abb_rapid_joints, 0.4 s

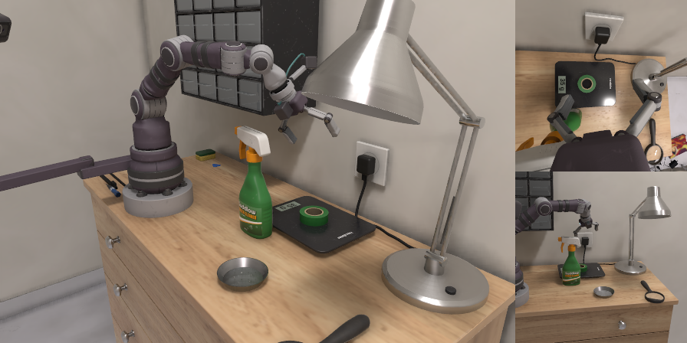R joints -3 46 15 56 -37 56 -60, 350 191 929, 16 56 -82, 93 19 31, 92. Camera 897 -348 1142, -76 55 -34, 60 80 -2
MoveAbsJ [-2.8,45.6,15.4,56.5,-36.7,55.5,-59.7], vmax, fine, tool0;
g_MoveTo 92.0;

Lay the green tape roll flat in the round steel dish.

MoveAbsJ [1.6,77.7,30.0,35.5,-34.8,64.9,-63.6], vmax, fine, tool0;
